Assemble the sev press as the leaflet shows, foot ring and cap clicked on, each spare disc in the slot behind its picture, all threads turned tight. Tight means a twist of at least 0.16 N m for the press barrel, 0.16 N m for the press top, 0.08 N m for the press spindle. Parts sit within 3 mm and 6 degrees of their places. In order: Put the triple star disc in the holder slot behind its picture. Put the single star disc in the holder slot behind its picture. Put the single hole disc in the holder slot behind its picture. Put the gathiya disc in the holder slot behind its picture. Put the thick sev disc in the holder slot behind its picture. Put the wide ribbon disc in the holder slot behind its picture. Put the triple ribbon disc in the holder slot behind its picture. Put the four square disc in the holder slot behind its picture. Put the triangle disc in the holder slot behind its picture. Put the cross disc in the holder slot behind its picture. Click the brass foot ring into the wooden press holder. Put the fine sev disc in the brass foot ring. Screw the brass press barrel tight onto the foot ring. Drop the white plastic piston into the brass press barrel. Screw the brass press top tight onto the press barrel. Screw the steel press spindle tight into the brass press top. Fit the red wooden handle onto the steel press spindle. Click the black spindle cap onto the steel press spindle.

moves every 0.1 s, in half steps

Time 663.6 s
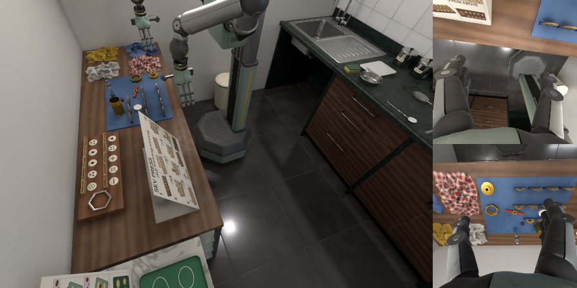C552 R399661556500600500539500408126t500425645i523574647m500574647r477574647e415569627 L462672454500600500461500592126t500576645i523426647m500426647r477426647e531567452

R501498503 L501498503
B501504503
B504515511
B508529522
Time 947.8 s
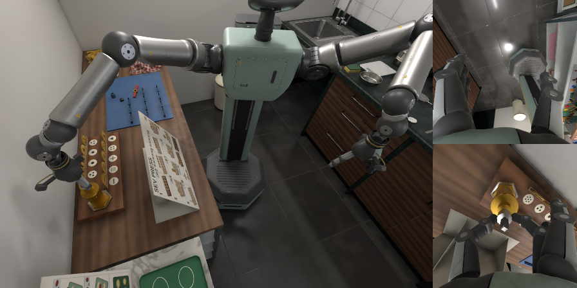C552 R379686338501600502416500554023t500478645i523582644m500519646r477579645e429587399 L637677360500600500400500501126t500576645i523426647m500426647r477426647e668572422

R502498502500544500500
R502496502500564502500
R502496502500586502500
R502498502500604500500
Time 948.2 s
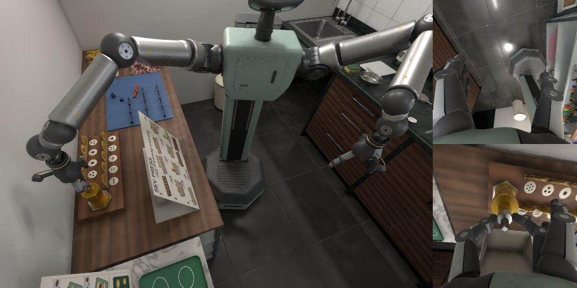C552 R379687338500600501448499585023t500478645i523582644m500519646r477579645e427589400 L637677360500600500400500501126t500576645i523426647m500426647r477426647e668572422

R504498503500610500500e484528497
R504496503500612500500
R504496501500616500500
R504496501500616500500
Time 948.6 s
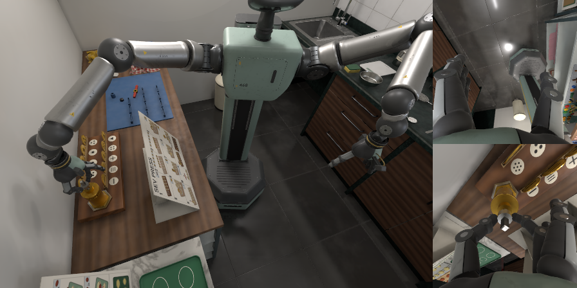C552 R379687339501600500541500591023t500479645i523582644m500519647r477579645e423593402 L637677360500600500400500501126t500576645i523426647m500426647r477426647e668572422

R504496501500614500500
R504496499502612500500
R504496499500610500500t500508497i500499500m500484494r500499500
R504496499500610500500
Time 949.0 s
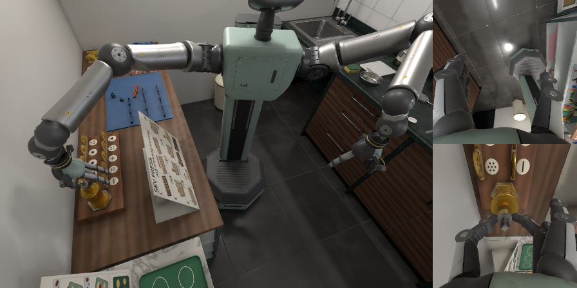C552 R380687339500600499596500528023t500479645i523582644m500519647r477578645e421598402 L637677360500600500400500501126t500576645i523426647m500426647r477426647e668572422

R504496499500610500500
R502496498500606500500i500497501e504508490
R503496496500608500500e508498491
R503496496500608500500
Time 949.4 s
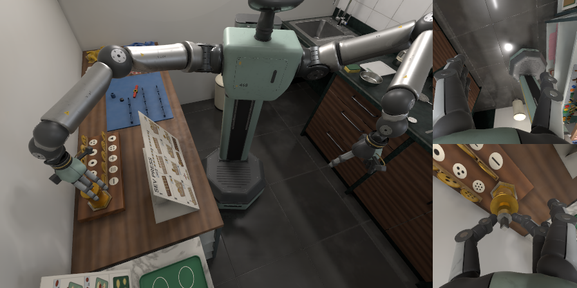C552 R380687338500600499586500448023t500478645i523579645m500518646r477577645e420599402 L637677360500600500400500501126t500576645i523426647m500426647r477426647e668572422

R501496496500608500500e506504491
R500496498500608500500e508498491
R500496498500610502500e508498491
R500496498500610502500e508498491
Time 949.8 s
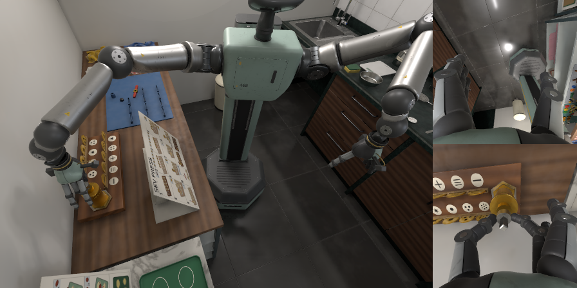C552 R380687338499600500520500402023t500477645i523579645m500517646r477577645e421600402 L637677360500600500400500501126t500576645i523426647m500426647r477426647e668572422

R498496500500614500500i500499500m500487495e508502489
R498498500500616500500e508502489
R500498500500600500500
R500496502500572500500e508500491
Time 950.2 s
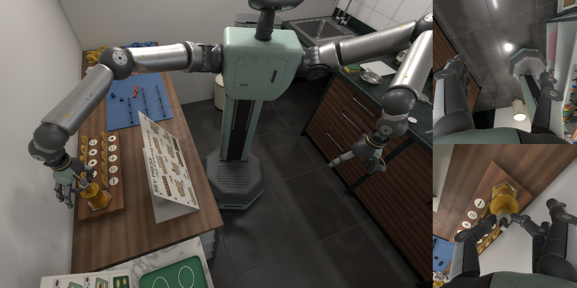C552 R380687338499600500444500417023t500477645i523578645m500517646r477577645e421600401 L637677360500600500400500501126t500576645i523426647m500426647r477426647e668572422

R500496502500544500500
R502496502500516502500
hold
R502496502500500500500
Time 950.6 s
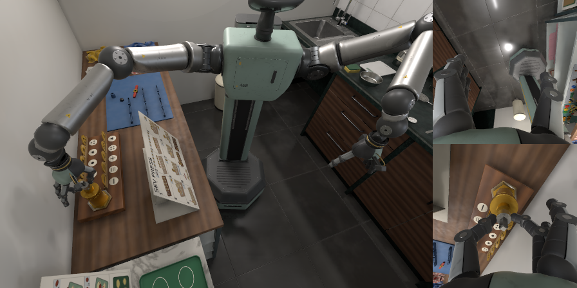C552 R379687338499600500434500425023t500477645i523578645m500517646r477577645e422599401 L637677360500600500400500501126t500576645i523426647m500426647r477426647e668572422

hold
Rm500488495
R502498502500498500500t500505499m500494498
R502498502500494500500t500499500m500500501
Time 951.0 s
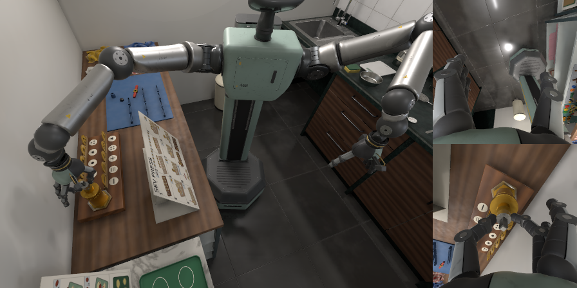C552 R379687338499600501435500424023t500476645i523578645m500518646r477577645e422599400 L637677360500600500400500501126t500576645i523426647m500426647r477426647e668572422

R502496502500494500500m500501500
R502498502500494500500t500499500
R502498502500488500500m500501499
R502498502498482500500t500499500i500502499m500502500r500502499
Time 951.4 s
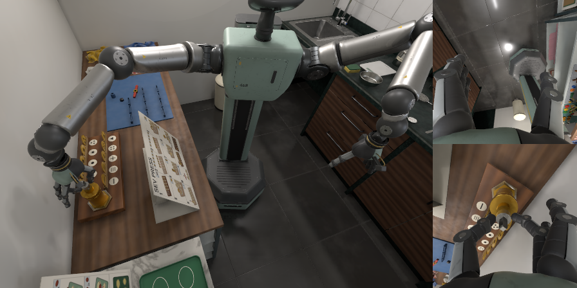C552 R379687338499600501439500421026t500475645i523578645m500519646r477577645e422599400 L637677360500600500400500501126t500576645i523426647m500426647r477426647e668572422

R502498502498468500500t500495500i500505498m500506500r500505498
R501498504500450500500t500493499i500512494m500508500r500514492
R501498504500428500500t500495499i500514492r500517490
R501500504500408500500t500499500i500513492r500516490
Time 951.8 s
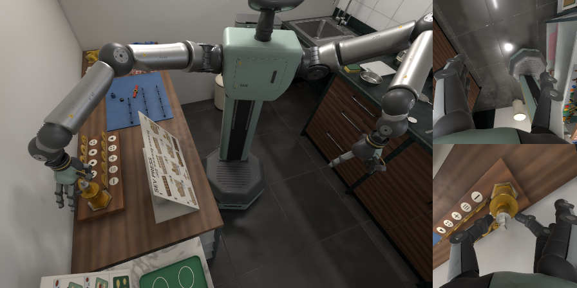C552 R379688338499600500482500402040t500469645i523590638m500526646r477592637e422597401 L637677360500600500400500501126t500576645i523426647m500426647r477426647e668572422

R502498502498400500500t500501500i500511492r500512492
R504498503498396498500i500509493r500507494
R501498504500396498500t500501500i500507494
R501498504500396500500r500503497
